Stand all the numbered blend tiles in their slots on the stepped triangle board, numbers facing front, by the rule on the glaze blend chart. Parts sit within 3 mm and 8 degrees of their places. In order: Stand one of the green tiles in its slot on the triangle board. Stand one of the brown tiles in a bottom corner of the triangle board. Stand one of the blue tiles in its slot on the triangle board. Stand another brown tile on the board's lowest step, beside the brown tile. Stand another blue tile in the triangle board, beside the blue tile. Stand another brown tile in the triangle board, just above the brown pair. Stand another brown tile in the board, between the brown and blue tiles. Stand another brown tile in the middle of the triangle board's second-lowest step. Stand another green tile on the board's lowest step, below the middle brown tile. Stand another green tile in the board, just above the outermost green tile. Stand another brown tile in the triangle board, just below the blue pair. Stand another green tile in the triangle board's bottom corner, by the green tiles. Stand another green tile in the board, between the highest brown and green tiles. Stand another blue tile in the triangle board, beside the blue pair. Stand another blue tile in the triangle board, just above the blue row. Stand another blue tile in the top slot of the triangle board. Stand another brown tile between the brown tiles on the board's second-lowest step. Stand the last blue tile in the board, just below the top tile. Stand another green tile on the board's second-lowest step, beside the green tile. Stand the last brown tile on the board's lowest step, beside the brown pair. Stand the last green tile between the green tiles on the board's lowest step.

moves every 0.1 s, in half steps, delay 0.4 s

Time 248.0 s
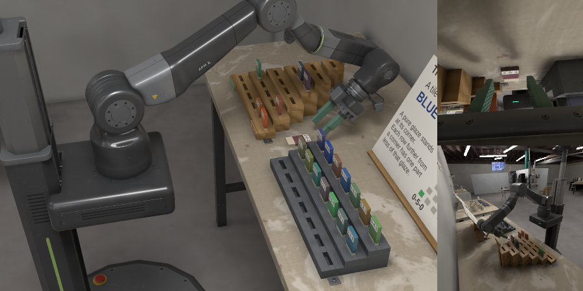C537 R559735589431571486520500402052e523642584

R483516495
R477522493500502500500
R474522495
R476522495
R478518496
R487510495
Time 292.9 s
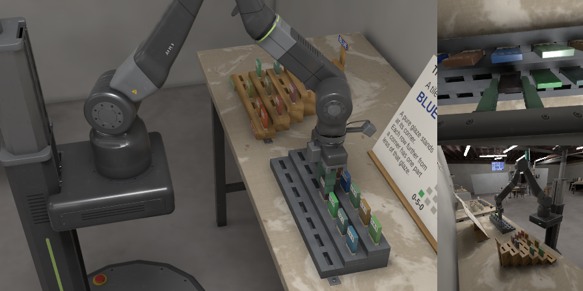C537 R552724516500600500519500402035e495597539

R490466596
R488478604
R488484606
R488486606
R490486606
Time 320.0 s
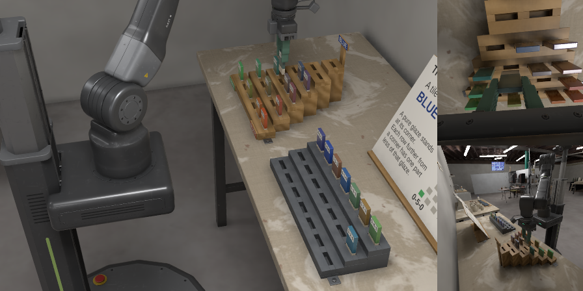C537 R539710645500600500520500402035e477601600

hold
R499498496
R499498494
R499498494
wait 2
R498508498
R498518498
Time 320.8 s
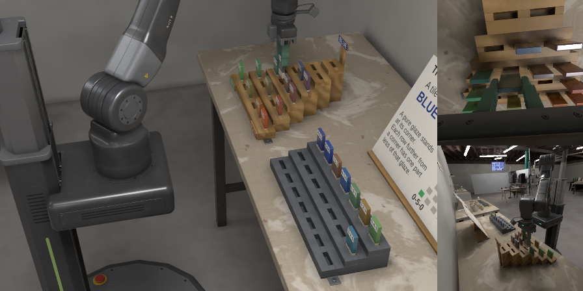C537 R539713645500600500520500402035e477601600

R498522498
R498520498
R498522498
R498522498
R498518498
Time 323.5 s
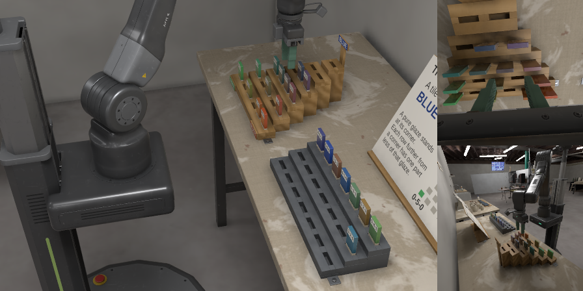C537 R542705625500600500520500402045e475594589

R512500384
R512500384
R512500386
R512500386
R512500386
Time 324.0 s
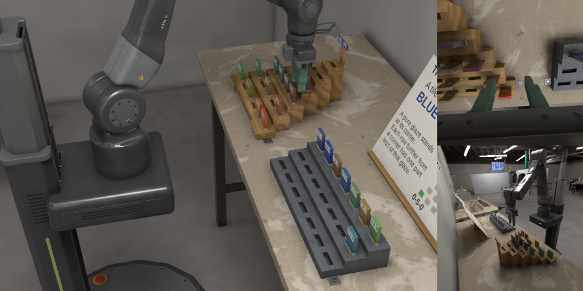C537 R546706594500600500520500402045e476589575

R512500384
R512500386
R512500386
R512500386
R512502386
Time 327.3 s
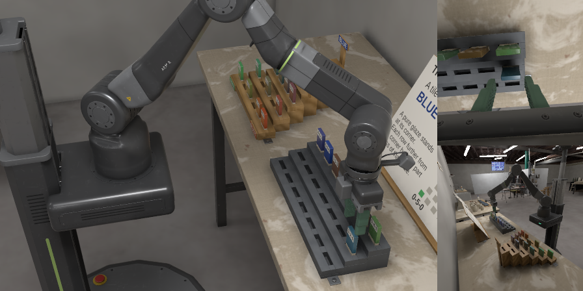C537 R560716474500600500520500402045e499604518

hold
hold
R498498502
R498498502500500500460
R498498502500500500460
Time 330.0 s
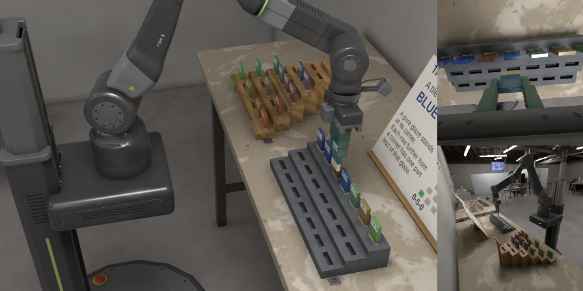C537 R558701518500600500520500402035e485590543

R491490610
R491490610
R493490609
R493490609
R493490611
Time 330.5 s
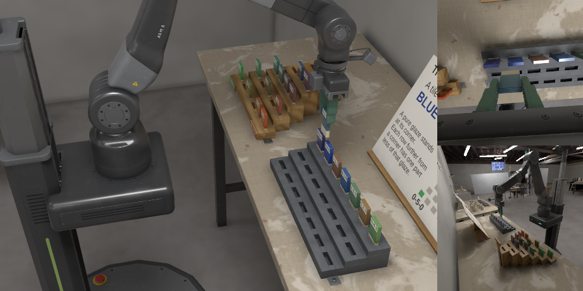C537 R556699551500600500520500402035e480587555

R491490610
R491490610
R491490608
R491490608
R493490609
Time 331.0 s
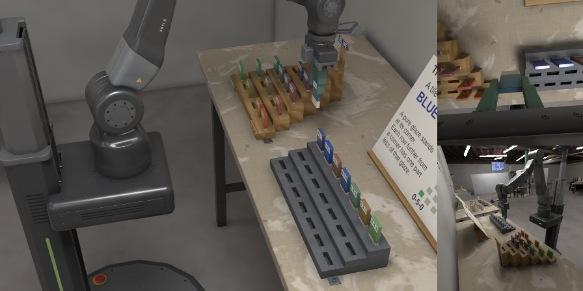C537 R554696581500600500520500402035e478588567

R493490609
R493490609
R491490608
R491492608
R492500606
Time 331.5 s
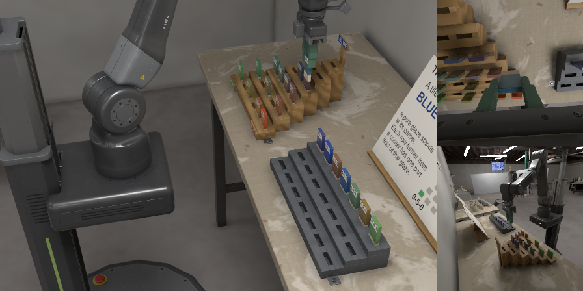C537 R553694608500600500520500402035e478591580

R492514604
R493536586
R495560556
R499566526
R498554508
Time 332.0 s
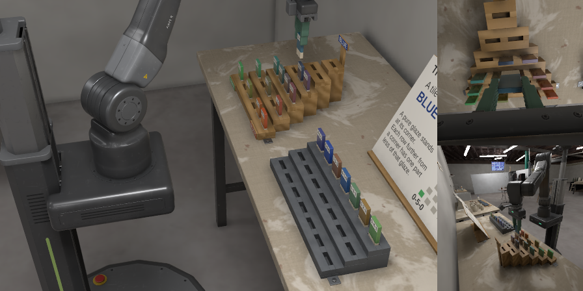C537 R551693640500600500520500402035e479599594

R498532500
hold
hold
hold
hold
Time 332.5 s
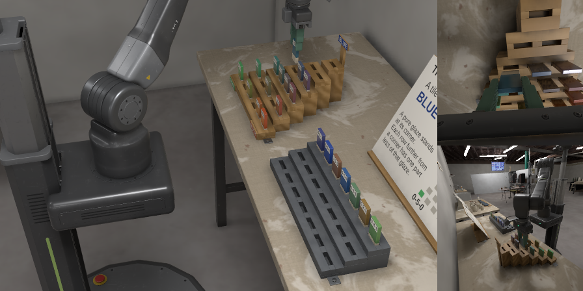C537 R550706655500600500520500402035e483608605

R499498496
R499498494
R499498494
hold
hold
R498508498
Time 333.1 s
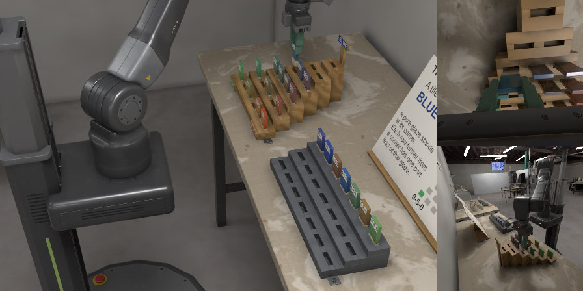C537 R550708654500600500520500402035e483608605

R498516498
R498522498
R498520498
R498522498
R498522498
R498518498
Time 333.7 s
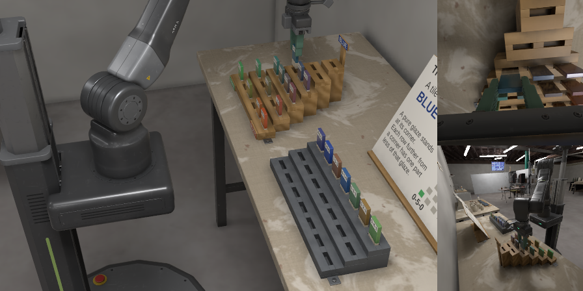C537 R550710654500600500520500402035e484609605

R498512498
hold
hold
hold
R498498498500500500510
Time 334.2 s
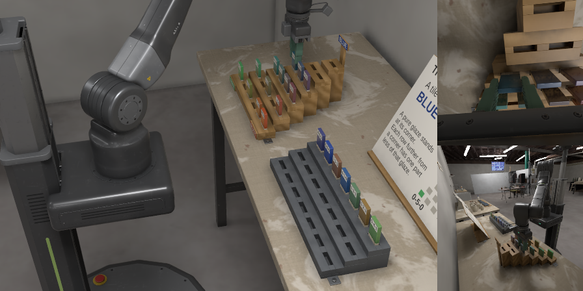C537 R550717654500600500520500402035e485611607

hold
hold
hold
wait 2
R498490498
R498474498
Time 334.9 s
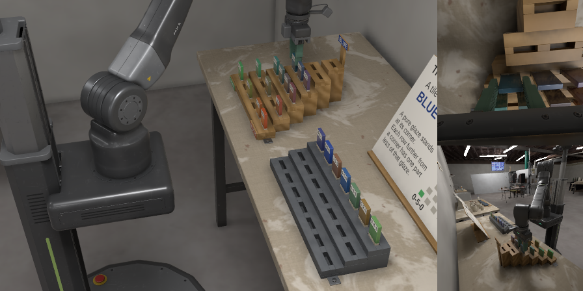C537 R550717654500600500520500402045e485612607

R499450496
R500428488
R501428464
R503446429
R504470403
R505488391
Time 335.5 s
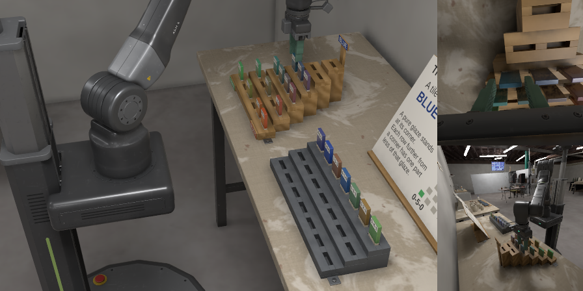C537 R550712654500600500520500402045e484610606

R506500387
R506502385
R506500385
R506500387
R506502387
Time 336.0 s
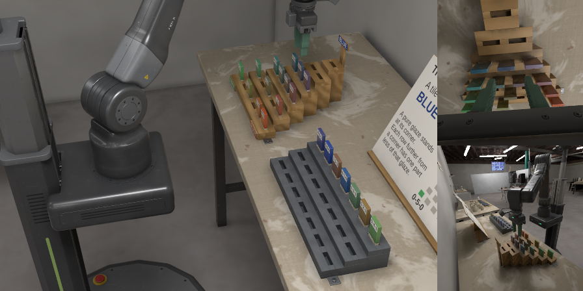C537 R552701635500600500520500402045e481599593

R506502387
R506502385
R506502385
R506502387
R506502387
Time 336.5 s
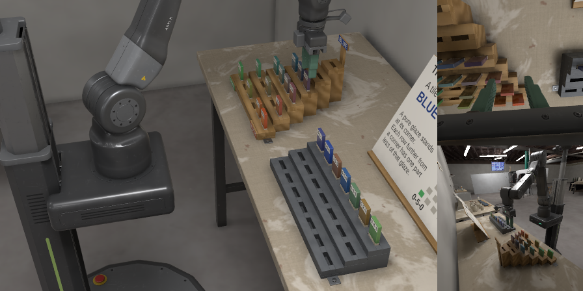C537 R554702605500600501520501402045e480592578

R506512393
R504528405
R503538429
R499540461
R498528487
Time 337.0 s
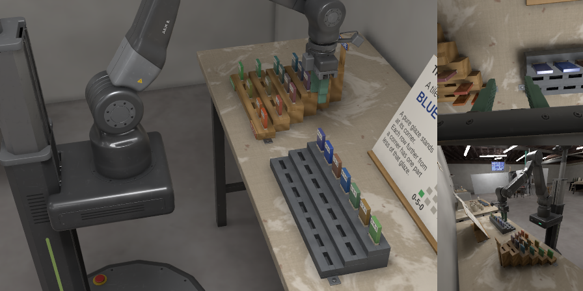C537 R556702574500600501520501402045e481589565

R498512498
R498502500
hold
hold
hold
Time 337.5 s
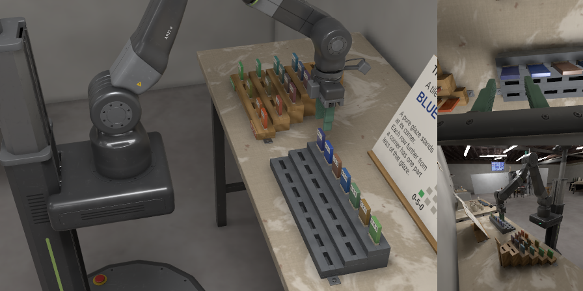C537 R557711559499600500520500402045e487592560

hold
R497498504
hold
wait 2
R498512498
R498524498
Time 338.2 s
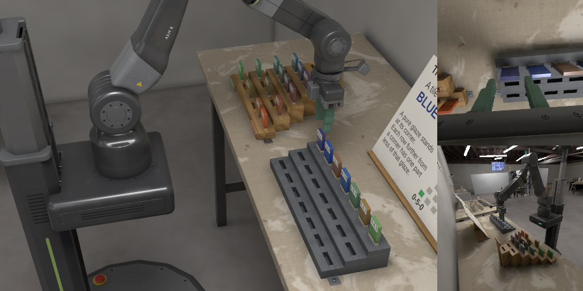C537 R557712559500600500520500402045e487592560

R496536499
R496540499
R498534500
R500522500
R498512500
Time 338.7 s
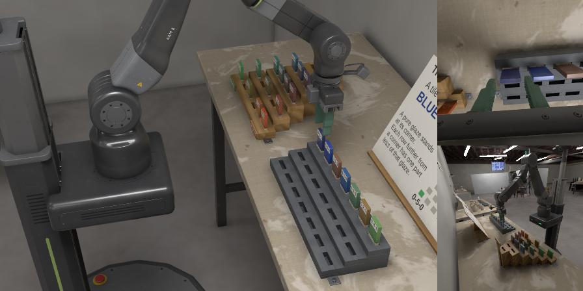C537 R557715559500600500520500402045e489593560

hold
hold
R498498500500500498460
R498498500500500500460
R498498500500500500460
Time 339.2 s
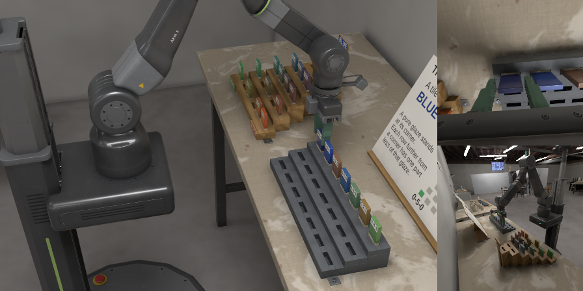C537 R556722559500600500520500402045e493596561

R498498500500500500465
R498496500
R498482500
R500464502
R499442506
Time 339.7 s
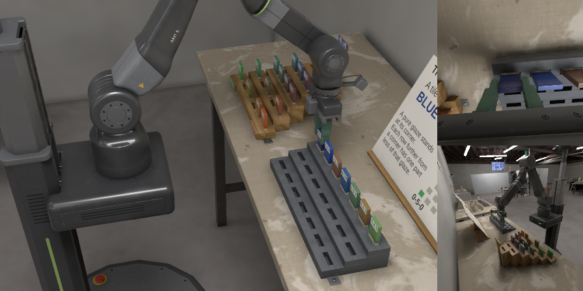C537 R556722559500600500520500402035e493596561

R501426516
R505428546
R508446577
R512466598
R512476604
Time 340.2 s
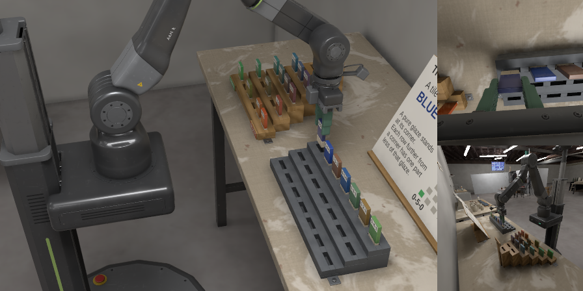C537 R556713560500600500520500402035e489593561

R512482606
R510482606
R512482606
R512484604
R512484604
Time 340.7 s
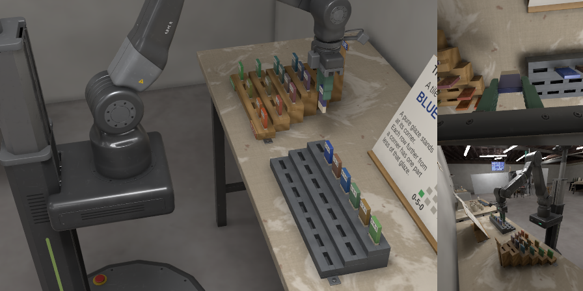C537 R560702583500600500520500402035e484591568

R512484604
R512484606
R511490602
R509508589
R509528571
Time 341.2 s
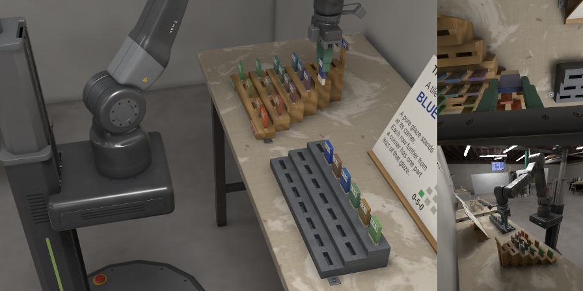C537 R563698611500600500520500402035e486596581

R506536542
R501534515
R498518500
hold
R498498498
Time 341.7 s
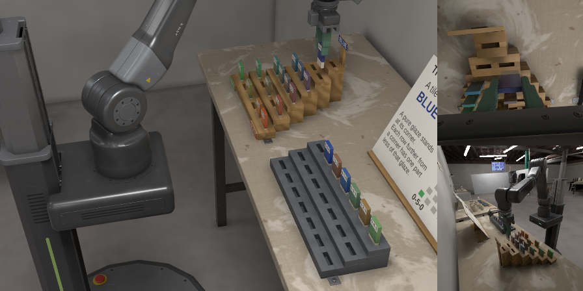C537 R566700635500600500520500402035e490606594

hold
hold
hold
R499498496
R499498494
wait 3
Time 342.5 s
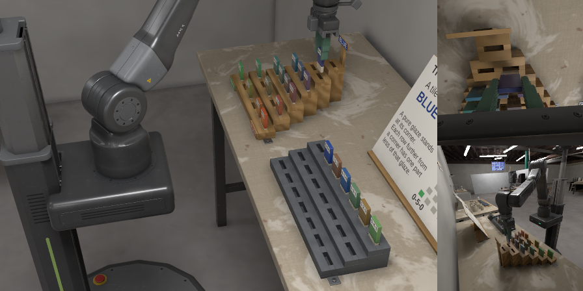C537 R566704636500600500520500402035e491608596

R498508498
R498518498
R498522498
R500520498
R500522498
